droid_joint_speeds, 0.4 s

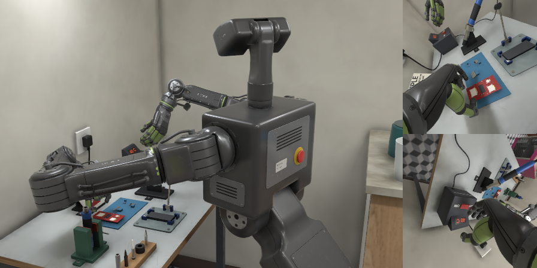R joints 76 32 -59 65 -85 80 31, 644 -147 153, 72 41 -56, -69 41 -59, 50, tips 14 14 124, 21 80 126, 4 79 125, -12 80 122, -28 82 109. L joints 76 54 -86 92 111 -57 -40, 475 194 39, -14 -5 -99, -35 94 0, 33, tips 15 -13 109, 15 -80 111, 6 -43 75, -10 -40 66, -21 -39 59. Torso joints 342. Base. Camera -571 893 657, 63 -71 -30, -75 -66 -1

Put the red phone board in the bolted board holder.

[0.00, 0.00, 0.00, 0.00, 0.00, 0.00, 0.00, 0.48, 0.000, 0.000, 0.000, 0.000, 0.000, 0.000, 0.000, 0.000, 0.000, 0.000, 0.000, 0.000, 0.000, 0.000, 0.000, -0.11, -0.02, 0.00, -0.06, -0.02, 0.07, -0.09, 0.65, 0.000, 0.000, 0.000, 0.000, 0.000, 0.000, 0.000, 0.000, 0.000, 0.000, 0.000, 0.000, 0.000, 0.000, 0.000, 0.000, 0.000, 0.000, 0.000]
